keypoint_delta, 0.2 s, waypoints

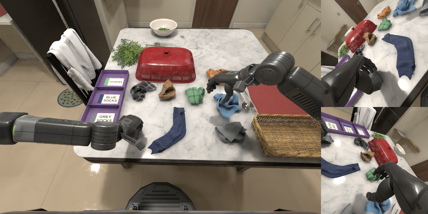R 231 436 386, 0 100 0, -57 0 82, 57, tips 15 11 124, 21 82 125, 4 83 125, -13 83 122, -27 85 109. L -106 563 277, 1 100 4, -36 4 -93, 38, tips 15 -20 124, 21 -73 126, 4 -73 125, -12 -74 122, -28 -76 109. Base. Head 0 52. Camera 643, 0 80 60, 100 0 0

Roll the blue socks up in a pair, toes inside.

R500500500497500504502500496t500500500i500500500m500500500r500500500l500500500 L523502495484497490504503490t500500500i500500500m500500500r500500500l500500500 B500500500 E499499
